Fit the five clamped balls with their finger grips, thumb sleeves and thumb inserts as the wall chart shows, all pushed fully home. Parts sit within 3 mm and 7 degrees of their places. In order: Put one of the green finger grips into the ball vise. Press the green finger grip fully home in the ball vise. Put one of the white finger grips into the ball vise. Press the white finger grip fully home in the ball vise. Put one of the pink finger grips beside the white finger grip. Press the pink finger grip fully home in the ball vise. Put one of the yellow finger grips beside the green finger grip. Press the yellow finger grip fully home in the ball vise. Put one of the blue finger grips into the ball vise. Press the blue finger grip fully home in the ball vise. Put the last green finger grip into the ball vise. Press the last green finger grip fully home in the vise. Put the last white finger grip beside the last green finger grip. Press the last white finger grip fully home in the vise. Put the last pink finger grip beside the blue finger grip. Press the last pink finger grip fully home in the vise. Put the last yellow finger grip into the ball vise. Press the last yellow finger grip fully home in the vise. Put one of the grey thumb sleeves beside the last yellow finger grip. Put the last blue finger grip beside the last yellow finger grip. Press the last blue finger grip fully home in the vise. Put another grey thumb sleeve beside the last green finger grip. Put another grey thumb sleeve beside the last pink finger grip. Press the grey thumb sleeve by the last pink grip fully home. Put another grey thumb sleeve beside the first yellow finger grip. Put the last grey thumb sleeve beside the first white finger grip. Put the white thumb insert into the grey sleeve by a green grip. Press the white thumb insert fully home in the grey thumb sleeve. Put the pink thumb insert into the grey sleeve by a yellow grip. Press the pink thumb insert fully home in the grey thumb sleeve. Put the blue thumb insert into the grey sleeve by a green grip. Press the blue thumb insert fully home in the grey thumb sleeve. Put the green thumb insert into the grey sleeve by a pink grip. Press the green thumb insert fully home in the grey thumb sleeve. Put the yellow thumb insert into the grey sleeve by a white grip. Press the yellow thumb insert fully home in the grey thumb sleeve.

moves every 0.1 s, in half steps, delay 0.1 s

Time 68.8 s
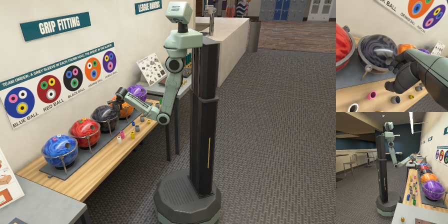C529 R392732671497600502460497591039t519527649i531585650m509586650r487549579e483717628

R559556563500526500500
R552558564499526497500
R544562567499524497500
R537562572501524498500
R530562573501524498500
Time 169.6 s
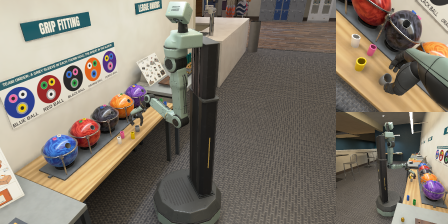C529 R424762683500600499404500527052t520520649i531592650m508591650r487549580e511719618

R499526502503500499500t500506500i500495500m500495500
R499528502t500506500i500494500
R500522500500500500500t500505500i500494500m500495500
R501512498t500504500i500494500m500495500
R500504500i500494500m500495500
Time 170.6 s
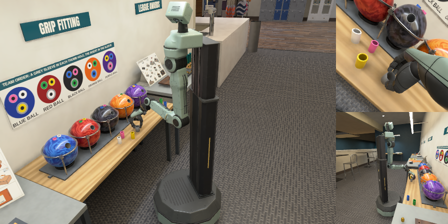C529 R423768684500600500404500527032t519528649i531579651m508580651r487549580e512719617

Rt501515497i499494498m499497498r500500496
Rm499495498
Ri499493498r500500497
R498496499m500494498r500500497
R492476490r500500497
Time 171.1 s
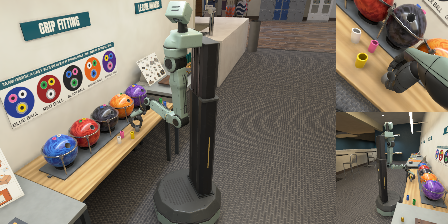C529 R423768684500600500404500527030t519530648i531579650m508580650r487549575e512719617

R480456477501500503500r500501497
R463448456503498503500r500501497
R447446438504496506500
R440450430503496508500r500501497
R439458428503498508500
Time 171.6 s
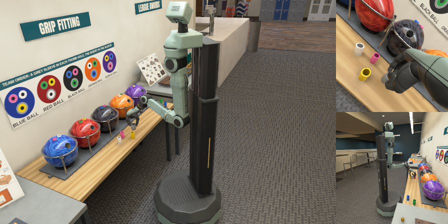C529 R415757675498600502403497526030t519530649i531578650m508580650r487550571e513719618

R438462425504498511500
R438464421504498511500r500501498
R440466420504496511500
R440468420503496512500
R441470418505498513500
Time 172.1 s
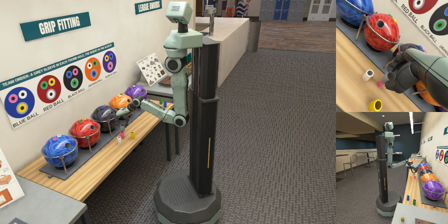C529 R398746653489599507404488524030t519530649i531578650m508580650r487551567e512719622

R444472417505498513500
R443474414505498513500
R444474412507498514500
R445476413506496516500
R447476414506496516500
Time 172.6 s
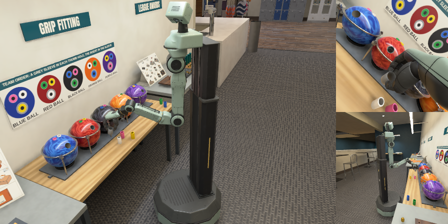C529 R381738630477596513406475521030t519530649i531578650m508580650r487551567e504719624

R445476413506498516500
R445478413506498516500
R445478413507498514500
R445476415507498514500
R443476414506498516500
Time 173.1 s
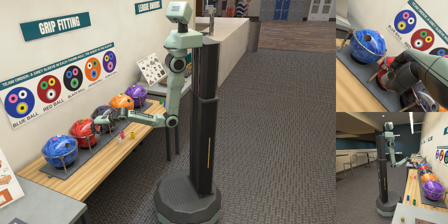C529 R365731606463591520410460517030t519530649i531578650m508580650r487551567e491718620

R443478414506498516500
R442478416507496514500
R442478416507496514500
R441478418506498516500
R442482425506498516500
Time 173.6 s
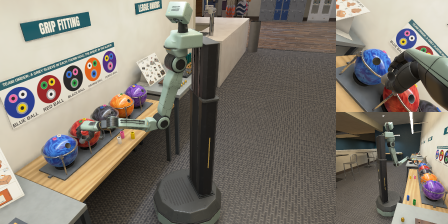C529 R346724579449582526417445512030t519530649i531578650m508580650r487551567e472712605

R449488443506498511500
R461496465503498508500
R478502485
R492504498
R498502504
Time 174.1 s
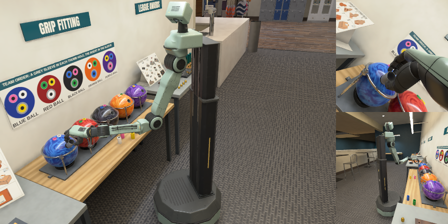C529 R335722568443577528422439509030t519530649i531578650m508580650r487551567e465707599

hold
hold
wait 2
R499500502
R495502502
R492506503501502498500
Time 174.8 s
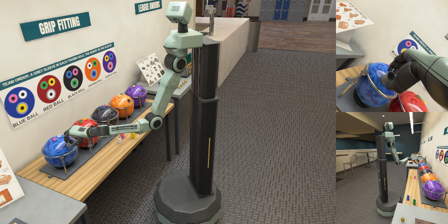C529 R335722569443577528422438509030t519530649i531578650m508580650r487551567e465707599

R489504504t502513497i499494499
R490502502
R495506502502500505500
R499510502506500511500
R502512501508500512500
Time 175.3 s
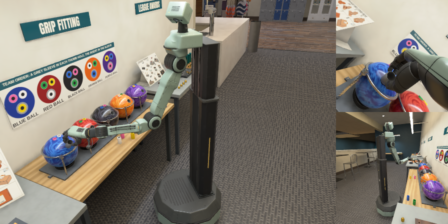C529 R332724569442576529422438509030t520530648i531579650m508580650r487551567e463707599

hold
R501502498501500503500
hold
R500500500
R499502502501500503500t501510498i499495499m500496499
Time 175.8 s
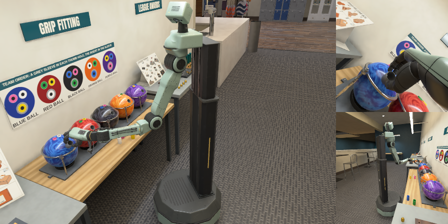C529 R333725569438572532426433507030t520530648i531579650m508580650r487551567e465707599

R494514504506500511500t500503500i500498500m500499500
R489526504510500520500t500499500i500501500m500501500
R486526507508500517500
R483520508i500501500
R489510506t500499500i500501500m500501500
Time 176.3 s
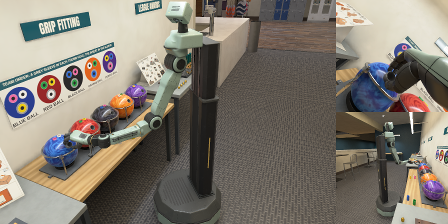C529 R330729571430563535434425503033t519528649i531580650m508581650r487551567e464707599

R497504503t500497500i500503500m500503500
hold
Ri500503500r500499502
R503498499t500501500i500503500m500501500r500498506
R503494499r500497508
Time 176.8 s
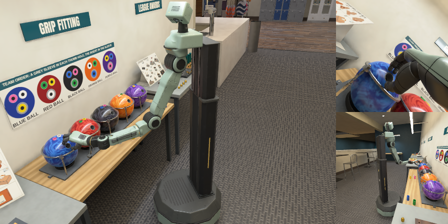C529 R329730571430562535434425503039t519526649i531583650m508584650r487551567e463706599

R496486500i500501500r500498508
R486482502r500499506
R485490504r500500504
R489502504
R495504502
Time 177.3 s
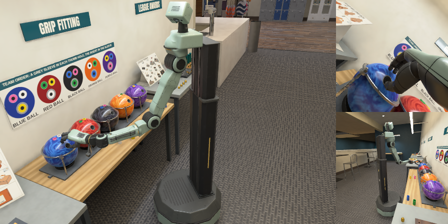C529 R327728572430563535434425503039t519527649i531585650m508585650r487548578e461706599

R497502503r500500501
hold
Rt501501500
R500504504500500500500t501500500i500501500m500502500
R521500512497502497500t501498500i500503500m500504500
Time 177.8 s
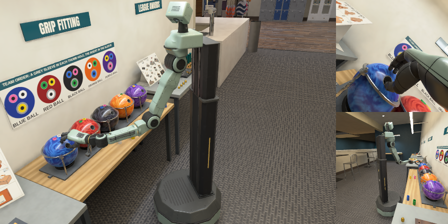C529 R326728572431563535434425503040t519526649i531585650m508585650r487548580e461705598

R543498522495504491500m500503500
R562504537491506487500t500498500
R575512552486508483500
R578518560485510480500
R576522564485510480500
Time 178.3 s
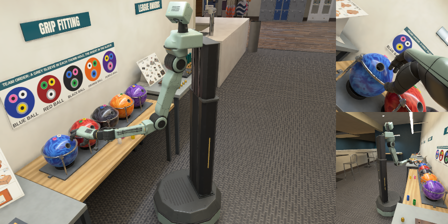C529 R342730582440574532426434513045t520524649i531588650m508588650r487548580e472712605

R573524567485510480500
R571524570486510478500
R568526571486512478500
R565528574486512478500
R561530577486510478500
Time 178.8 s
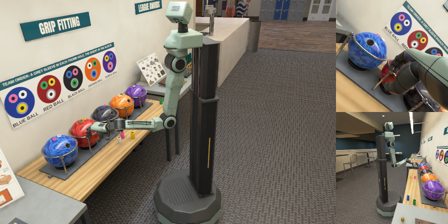C529 R363738600459588524417453529045t520524649i531588650m508588650r487548580e488717616

R559532578486510478500
R558534580484512477500
R555534581484512477500
R551534581486510478500
R550536583486510478500
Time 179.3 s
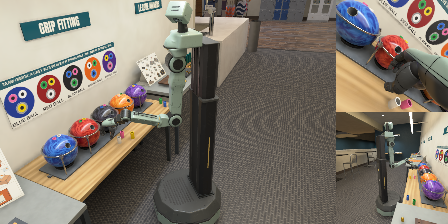C529 R380747622480597513413477543045t520524649i531588650m508588650r487548580e500719623

R548536582486510478500
R544536577486510478500
R532536559490508484500
R521532536495504491500
R510520516498502495500
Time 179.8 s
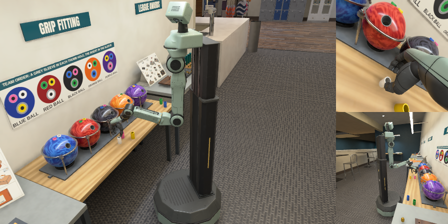C529 R392757641498600500414498551045t520524649i531588650m508588650r487548580e505719624

R502508505
R499502502
R500502500
hold
hold
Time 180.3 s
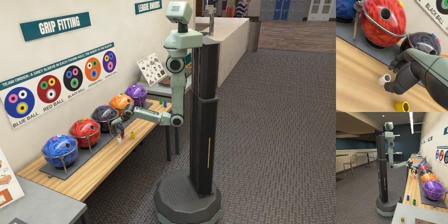C529 R393760642500600500414500551045t520524649i531588650m508588650r487548580e506719624

hold
hold
R500514500t500502500i500497500m500498500
R500526500t500505500i500493500m500495500
R500528500m500495500
R500522500t500504500i500493500m500495500
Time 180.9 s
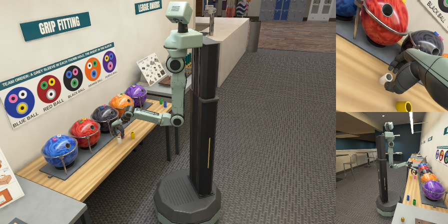C529 R393764642500600500414500551036t520528649i531583650m508584650r487548580e506719624

R500514500t500504500i500493500m500495500
Ri500493500m500495500
Rt499504500i500493499m500495500
Rt499504500i500493499m500495500
Rt500499500i500498500m500495500
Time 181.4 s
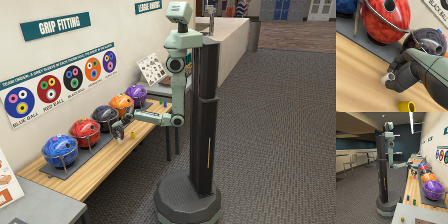C529 R393766642500600500414500551025t519532649i531574650m508577650r487548580e507719624

Rt500502500m500499500
Rt501507499i499497499m500498499r500500499
Rt501513497i499495498m500497498r500500496
Rt501511497
Rt501511497i499494498m500495498r500500496
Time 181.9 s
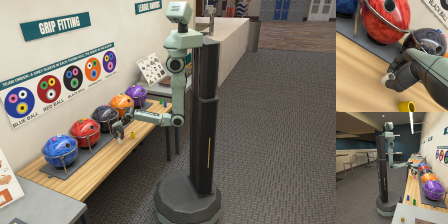C529 R393766642500600500414500551022t519533649i531573650m508576650r487548577e507719624

R498496499502500501500r500500497
R495472496503502503500r500500497
R492448490503504508500r500500497
R484434477507506519500r500501497
R476430467509508528500
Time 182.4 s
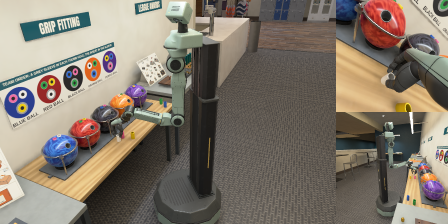C529 R391758640495600502416494553022t520533648i531573650m508576650r487548572e506719624

R472430461511510534500t501512498i499493498m499494498r500501497
R470434460511512534500t501513497i498492498m499493498
R467434461511512534500t501514497r500501498
R465434462511510534500r500502499
R463436461511510534500
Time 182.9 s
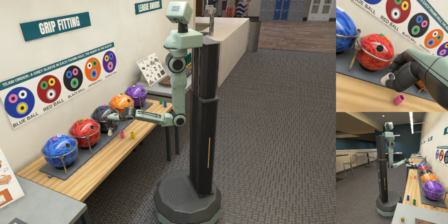C529 R382738630465592515429463559022t519533649i531573650m508575650r487550568e508719625

R460440462511512534500r500501499
R454446466511512534500
R450454470512510532500
R453470478508506526500
R459488488505504518500
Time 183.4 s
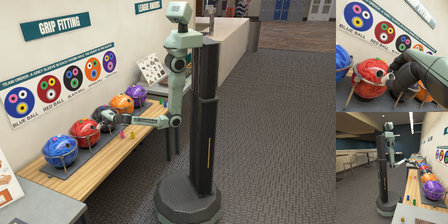C529 R368722621441575529451437560022t519533649i531573650m508575650r487551567e499719622

R475496497
R490500502501500503500
R499502502
hold
hold
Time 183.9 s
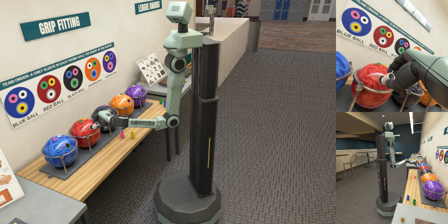C529 R364721621437571531455433560022t519533649i531573650m508575650r487551567e494718620

hold
R497502501t500514497
R494504504499500502500
R491504505
R491506505
R491504505
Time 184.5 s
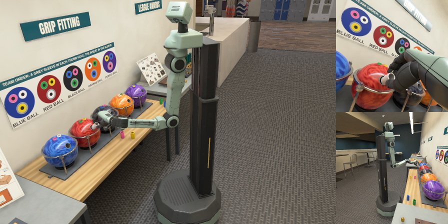C529 R362722622436570531456433560022t519533649i531572650m508575650r487551567e494718620

R492502503
R492502503
R495504502
R497504501
R499502502501498503500
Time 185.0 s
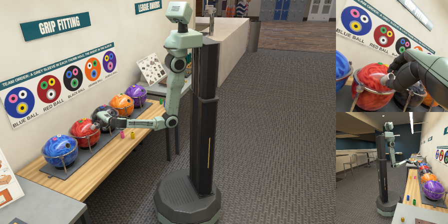C529 R360723622436570531456433560022t519533649i531572650m508575650r487551567e492718620

hold
R502500501500500500500
hold
hold
R492518503506502511500t500509498i500495498m500496498
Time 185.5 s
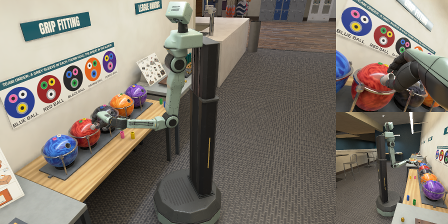C529 R360723623435570531456433559022t519533649i531572650m508575650r487551567e493718620

R486534507510500522500t500501500i500499500m500499500
R478536510508498517500t500499500i500501500m500501500
R475526511
R484514506t500499500i500501500m500501500
R497504503i500501500m500501500
